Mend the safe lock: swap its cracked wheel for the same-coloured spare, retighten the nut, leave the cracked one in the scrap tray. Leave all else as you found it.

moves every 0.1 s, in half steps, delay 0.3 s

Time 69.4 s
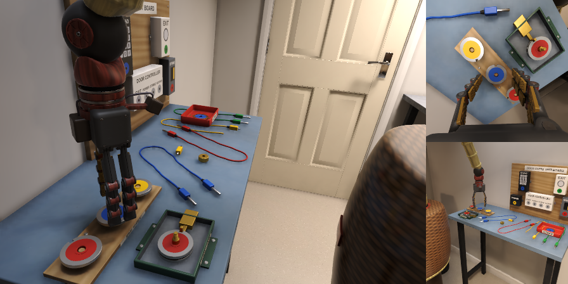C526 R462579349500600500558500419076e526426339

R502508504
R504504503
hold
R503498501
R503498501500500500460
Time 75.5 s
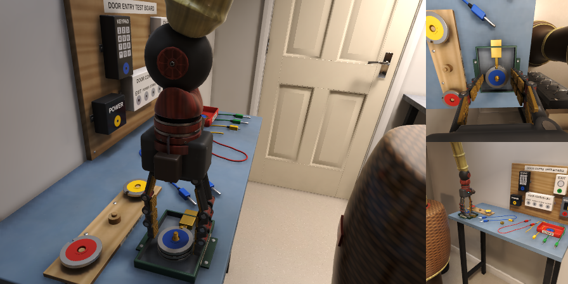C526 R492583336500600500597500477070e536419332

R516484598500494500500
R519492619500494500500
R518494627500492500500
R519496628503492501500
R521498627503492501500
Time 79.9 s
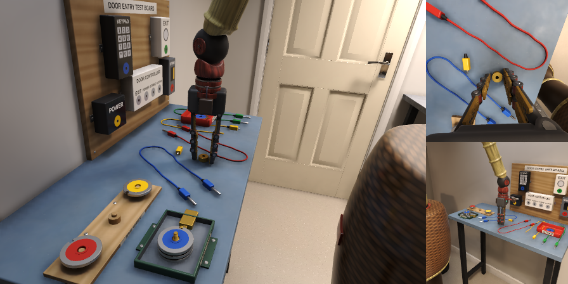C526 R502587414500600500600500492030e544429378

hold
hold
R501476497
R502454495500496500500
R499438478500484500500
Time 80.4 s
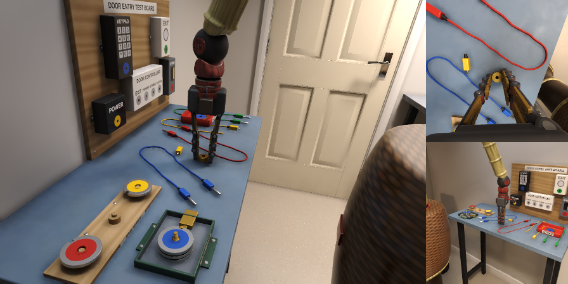C526 R502587414500600500600500492026e544429378

R498440454500470500500
R492450421500456500500
R487466391500446500500
R485484374500440500500
R485494370499440498500
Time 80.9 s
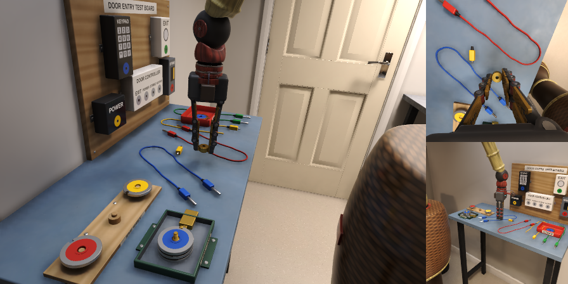C526 R502577409500600500600500504026e548421372

R486498372497440499500
R487498373497440499500
R487498373498438501500
R487498373496438502500
R487498378496442502500
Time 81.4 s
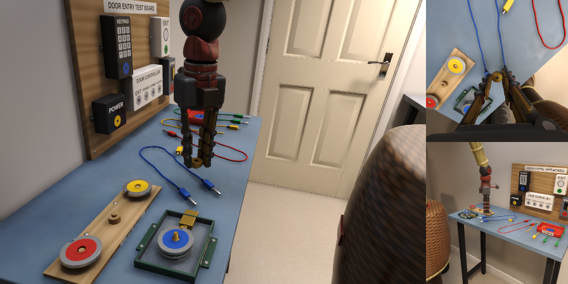C526 R497573378500600501584499554026e547414353

R489500386497446499500
R491502407497456499500
R493506431496466500500
R495512462496482502500
R500514487498494501500
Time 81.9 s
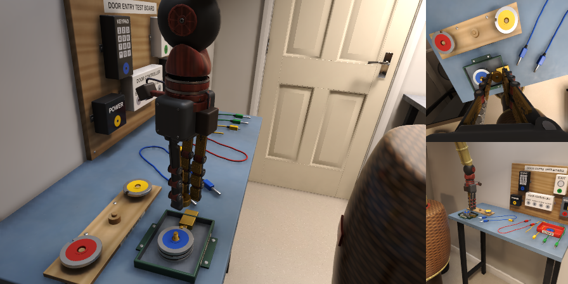C526 R493573345500600501544499590026e544413336

R502510499
hold
hold
hold
hold
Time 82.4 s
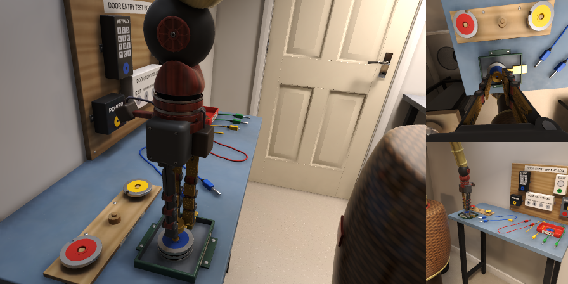C526 R492576335500600500529500596026e541415331

hold
hold
R502496504
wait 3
R504500498
R504502498
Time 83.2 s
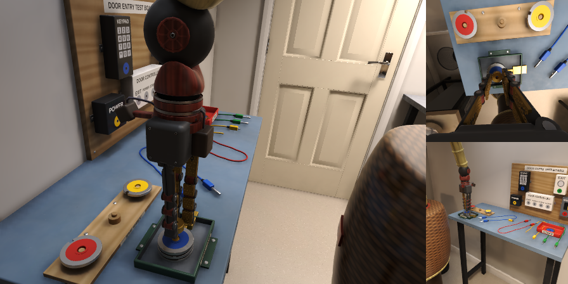C526 R492576335500600500530500596026e541415331

R502504499
R501502502
R503502501
R503504501
hold
hold
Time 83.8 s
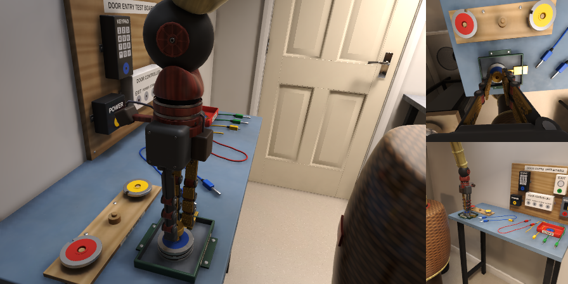C526 R492578335500600500530500596026e540416331

hold
hold
hold
R503500501
R503504501500508500500
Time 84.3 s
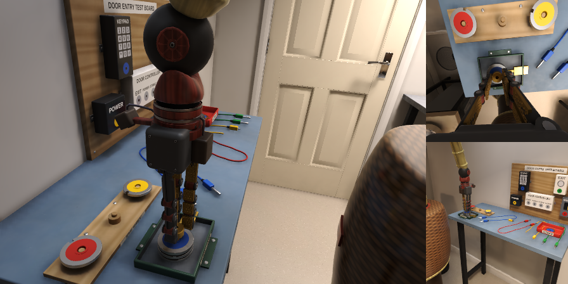C526 R492579335500600500530500596026e540416331

R501502502500546500500
R501500502500588500500
R501500502500610500500
R501500502500614500500
R501500502500614500500
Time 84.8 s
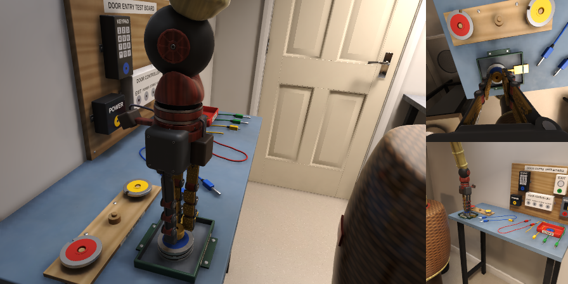C526 R492579335500600500542500591026e539417331

R501500502500614500500
R502500504500614500500
R502500504498614501500
R502500504498616501500
R502500504500616500500
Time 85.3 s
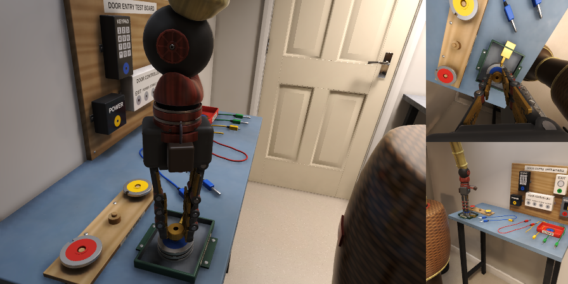C526 R491579335500600500599500512026e539417331

R504500503500614500500
R504500503500614500500
R504500503500614500500
R504500503500614500500
R505500502500616500500
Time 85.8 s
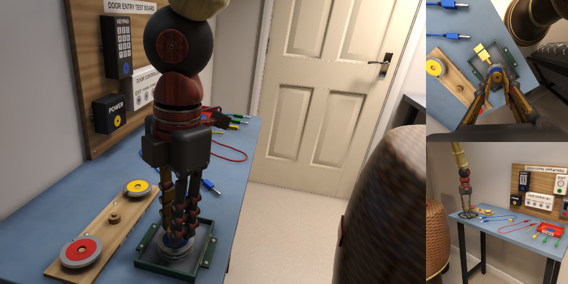C526 R491579335500600500560500420026e539417331

R505500502500616500500
R505500502498614501500
R505500502498614501500
R504500500500614500500
R504500500500614500500
